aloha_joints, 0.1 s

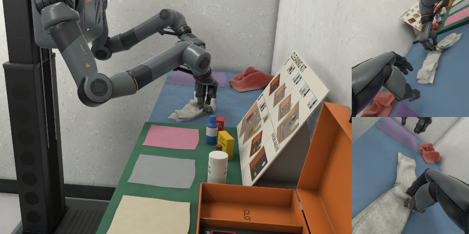R joints 22 18 -32 102 44 -75 -24, 529 -5 826, 0 1 -100, 38 93 1, 4, tips 16 30 124, 24 51 125, 6 51 125, -13 42 57. L joints -7 27 5 131 57 -75 -26, 482 232 913, 19 -18 -97, -69 67 -26, 54, tips 17 -11 123, 27 -82 125, 6 -82 125, -13 -40 67. Torso joints 653. Base. Camera 563 -1479 1336, -8 93 -36, 99 10 3
[-0.129, 0.466, 0.094, 2.294, 0.994, -1.311, -0.459, 0.57, 0.017, -0.011, 0.123, 0.027, -0.082, 0.125, 0.006, -0.082, 0.125, -0.013, -0.040, 0.067, 0.386, 0.313, -0.559, 1.789, 0.768, -1.303, -0.419, 0.04, 0.016, 0.030, 0.124, 0.024, 0.051, 0.125, 0.006, 0.051, 0.125, -0.013, 0.042, 0.057, 0.653, 0.000, 0.000, 0.000]

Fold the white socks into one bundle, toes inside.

[-0.129, 0.466, 0.094, 2.293, 0.994, -1.311, -0.459, 0.56, 0.017, -0.011, 0.123, 0.026, -0.082, 0.125, 0.006, -0.082, 0.124, -0.013, -0.040, 0.067, 0.403, 0.317, -0.547, 1.819, 0.778, -1.340, -0.395, 0.00, 0.021, 0.068, 0.107, 0.023, 0.031, 0.115, 0.006, 0.034, 0.115, -0.013, 0.042, 0.057, 0.653, 0.000, 0.000, 0.000]
